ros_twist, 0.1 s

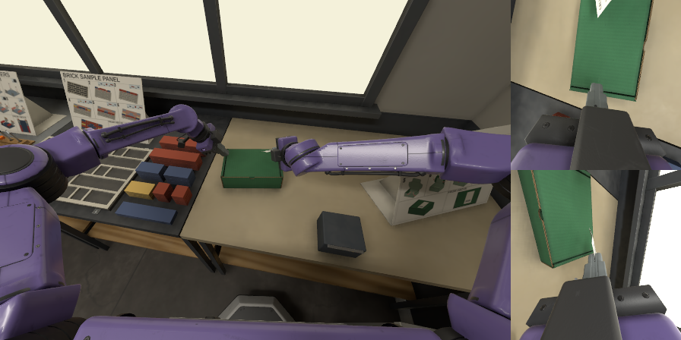R 586 -58 992, 76 22 -61, 59 16 79, 0. L 636 139 927, 23 -44 -87, -97 1 -25, 0. Base. Head 2 50. Camera 133 4 1425, 64 2 -77, 3 -100 0

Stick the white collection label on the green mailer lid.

right_twist: {linear: {x: 0.000, y: 0.000, z: 0.000}, angular: {x: 0.00, y: 0.00, z: 0.00}}
right_gripper: {position: 0.000}
left_twist: {linear: {x: 0.000, y: 0.000, z: 0.000}, angular: {x: 0.00, y: 0.00, z: 0.00}}
left_gripper: {position: 0.000}
cmd_vel: {linear: {x: 0.000, y: 0.000}, angular: {z: -0.01}}
head: {pan: 0.00, tilt: 0.00}
